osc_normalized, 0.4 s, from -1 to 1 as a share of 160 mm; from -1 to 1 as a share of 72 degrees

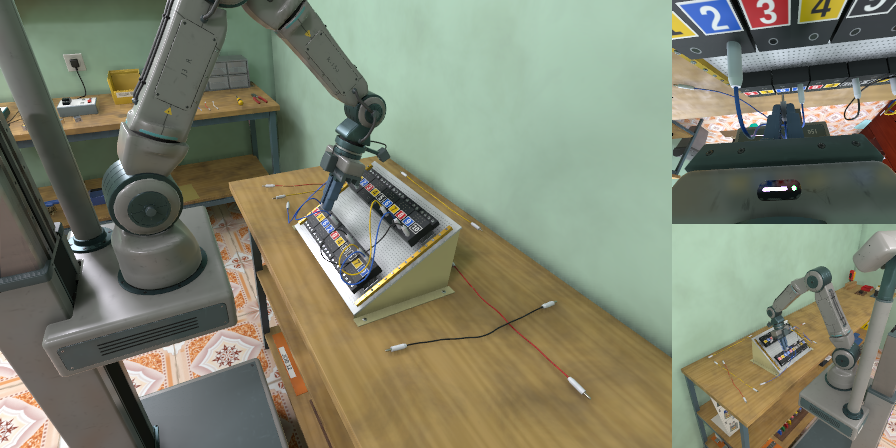R 420 22 125, -39 -2 -92, 1 -100 1, 7. Base. Camera 124 -675 564, 35 76 -55, 91 -41 1

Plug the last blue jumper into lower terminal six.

[0.000, 0.000, 0.000, 0.000, 0.000, 0.000, 1.00, 0.000, 0.000, 0.000]
